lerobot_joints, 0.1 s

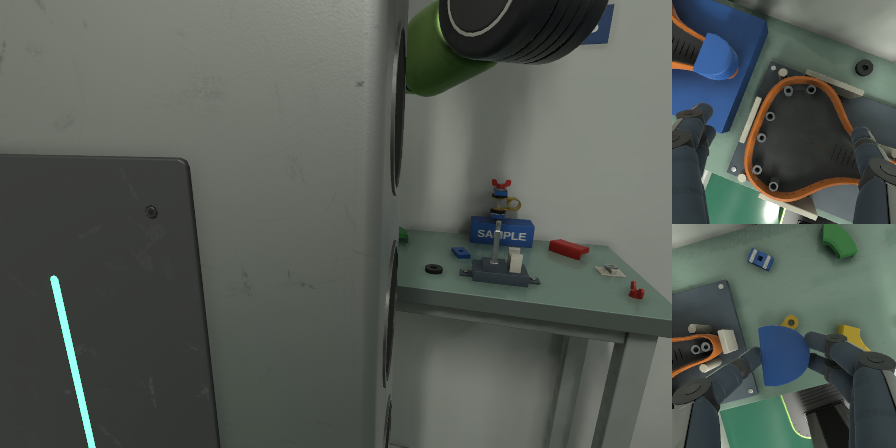R joints -42 -3 95 8 -49 136, 447 69 145, 34 -11 -93, -26 -97 2, 37, tips 0 -27 145, 12 27 146, -12 27 146. L joints 31 1 90 43 -86 60, 518 383 145, 39 13 -91, 20 -98 -5, 126, tips 0 75 145, 12 -74 147, -12 -74 147. Torso joints 813. Base. Camera -285 -133 285, 94 21 -28, 22 -98 0
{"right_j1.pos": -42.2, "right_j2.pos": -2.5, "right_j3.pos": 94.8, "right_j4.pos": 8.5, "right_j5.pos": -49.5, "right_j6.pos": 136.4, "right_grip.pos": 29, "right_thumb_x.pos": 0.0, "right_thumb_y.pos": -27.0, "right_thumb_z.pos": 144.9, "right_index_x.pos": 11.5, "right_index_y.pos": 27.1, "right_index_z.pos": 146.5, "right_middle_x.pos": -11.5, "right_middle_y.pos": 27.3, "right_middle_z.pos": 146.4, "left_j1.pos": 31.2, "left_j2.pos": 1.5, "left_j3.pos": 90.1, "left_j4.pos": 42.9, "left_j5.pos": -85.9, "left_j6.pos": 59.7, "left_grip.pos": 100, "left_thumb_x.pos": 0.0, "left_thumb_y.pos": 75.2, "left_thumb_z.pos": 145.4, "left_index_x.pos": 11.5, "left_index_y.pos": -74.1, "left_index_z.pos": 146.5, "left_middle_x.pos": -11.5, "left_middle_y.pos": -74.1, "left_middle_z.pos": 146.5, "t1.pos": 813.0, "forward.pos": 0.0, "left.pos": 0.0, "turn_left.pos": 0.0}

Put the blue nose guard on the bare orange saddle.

{"right_j1.pos": -44.7, "right_j2.pos": 2.7, "right_j3.pos": 86.6, "right_j4.pos": 14.0, "right_j5.pos": -47.5, "right_j6.pos": 128.8, "right_grip.pos": 18, "right_thumb_x.pos": 0.0, "right_thumb_y.pos": -12.2, "right_thumb_z.pos": 141.0, "right_index_x.pos": 11.5, "right_index_y.pos": 14.4, "right_index_z.pos": 143.5, "right_middle_x.pos": -11.5, "right_middle_y.pos": 15.1, "right_middle_z.pos": 143.4, "left_j1.pos": 31.2, "left_j2.pos": 1.5, "left_j3.pos": 90.1, "left_j4.pos": 42.9, "left_j5.pos": -85.9, "left_j6.pos": 59.7, "left_grip.pos": 100, "left_thumb_x.pos": 0.0, "left_thumb_y.pos": 75.2, "left_thumb_z.pos": 145.4, "left_index_x.pos": 11.5, "left_index_y.pos": -74.1, "left_index_z.pos": 146.5, "left_middle_x.pos": -11.5, "left_middle_y.pos": -74.1, "left_middle_z.pos": 146.5, "t1.pos": 813.0, "forward.pos": 0.1, "left.pos": 0.1, "turn_left.pos": 0.0}
